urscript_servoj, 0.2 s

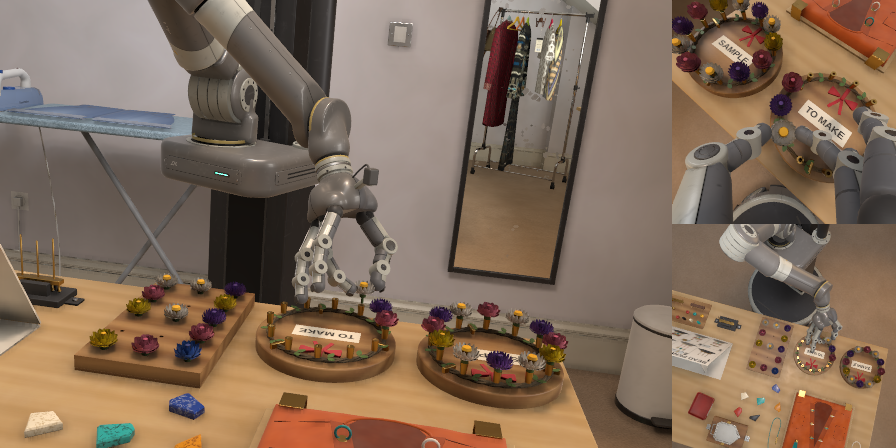R joints -8 47 67 137 70 -51 30, 289 478 84, 32 53 -79, 87 -50 2, 29, tips 0 -28 175, 30 94 176, 0 24 178, -30 94 176. Torso joints 707. Camera 1175 916 453, -84 -47 -28, -50 86 8
servoj([-0.1331, 0.8191, 1.1652, 2.3880, 1.2188, -0.8985, 0.5190])
rq_move(207)
set_thumb([0.000, -0.028, 0.175])
set_index([0.030, 0.094, 0.176])
set_middle([0.000, 0.024, 0.178])
set_ring([-0.030, 0.094, 0.176])
set_torso([0.707])

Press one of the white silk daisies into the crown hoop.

servoj([-0.1392, 0.8327, 1.1533, 2.3884, 1.2016, -0.9089, 0.5324])
rq_move(231)
set_thumb([0.000, -0.018, 0.172])
set_index([0.030, 0.094, 0.177])
set_middle([0.000, 0.007, 0.173])
